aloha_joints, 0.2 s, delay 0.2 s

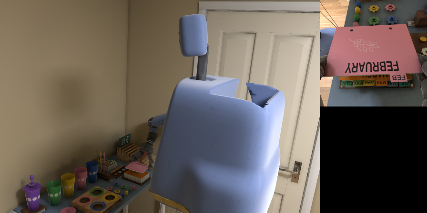R joints 53 61 -77 63 -70 39 91, 682 -547 78, -5 71 -70, 99 -3 -11, 147, tips 0 -86 175, 15 74 177, -15 94 176. Torso joints 921. Base. Camera -346 992 1034, 48 -84 -26, -86 -51 6
[0.930, 1.067, -1.352, 1.095, -1.214, 0.680, 1.585, 0.96, 0.000, -0.086, 0.175, 0.015, 0.074, 0.177, -0.015, 0.094, 0.176, 0.921, 0.000, 0.000, 0.000]

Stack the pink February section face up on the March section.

[0.926, 1.065, -1.350, 1.094, -1.207, 0.677, 1.583, 0.87, 0.000, -0.074, 0.178, 0.015, 0.056, 0.179, -0.015, 0.094, 0.177, 0.921, 0.000, 0.000, 0.000]
